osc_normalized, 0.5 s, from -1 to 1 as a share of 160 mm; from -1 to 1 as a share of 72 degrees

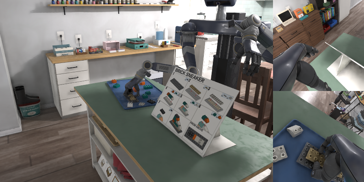R 585 -230 17, 2 6 -100, 94 -34 0, 16, tips 17 25 107, 17 67 108, 7 45 63, -10 43 56, -22 42 51. L 441 369 315, 33 -17 -93, -56 -83 -5, 96, tips 15 12 123, 21 -106 124, 4 -106 125, -13 -107 122, -28 -104 102. Base. Camera 1365 814 569, -58 -73 -36, -78 62 -1

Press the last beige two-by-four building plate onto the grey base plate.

[-0.005, 0.000, -0.034, 0.005, -0.004, -0.007, 0.99, 0.000, 0.000, 0.000, 0.000, 0.000, 0.000, 0.000, 0.000, 0.000, 0.000, 0.000, 0.000, 0.000, 0.000, 0.000, 0.000, 0.000, 0.000, 0.000, 0.000, 0.000, -1.00, 0.000, 0.000, 0.000, 0.000, 0.000, 0.000, 0.000, 0.000, 0.000, 0.000, 0.000, 0.000, 0.000, 0.000, 0.000, 0.000, 0.000, 0.000]
